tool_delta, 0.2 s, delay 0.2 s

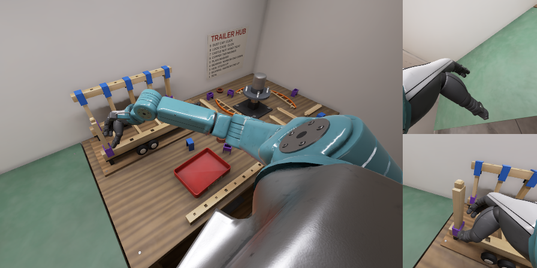R -312 437 438, -47 82 -31, -59 -4 81, 50, tips 16 14 124, 21 79 125, 4 79 125. L -562 321 -144, 0 100 0, 81 0 -58, 96, tips 15 12 123, 21 -106 124, 4 -106 125. Base. Head -54 44. Camera 563, 0 69 72, 100 0 0

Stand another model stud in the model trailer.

R456460467490490528502t500499500i500500500m500501500 L500500500 B500500500
